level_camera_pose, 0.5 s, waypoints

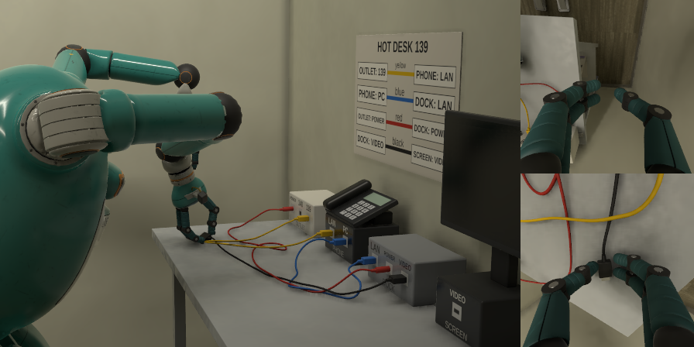R -137 448 1791, 30 93 22, -75 37 -55, 20, tips 0 -21 146, 12 16 147, -12 16 147. L -196 315 2052, 1 100 0, -27 0 96, 19, tips 0 19 146, 12 -17 146, -12 -17 147. Base. Camera 471, 0 17 99, 100 0 0
R466612698530593522425537445020t500500500i500500500m500500500 L451579763501600500473500596019t500500500i500500500m500500500 B500500500

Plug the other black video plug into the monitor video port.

R467614699508599506420510441015t500506499i500499500m500499500 L451579763502600499473501596019
